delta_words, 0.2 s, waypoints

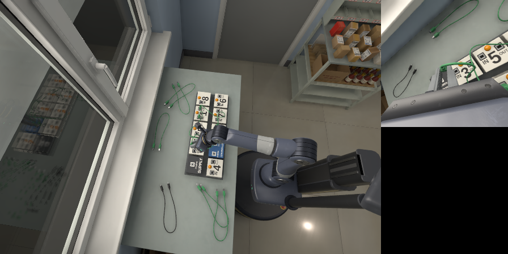R 9 983 300, -53 85 5, 39 19 90, 15. Base. Camera 1935, -1 93 38, 100 1 0

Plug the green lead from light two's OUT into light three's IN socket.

R right 12 down 31 tipaway 9 ccw 11 tipleft 1 close 15
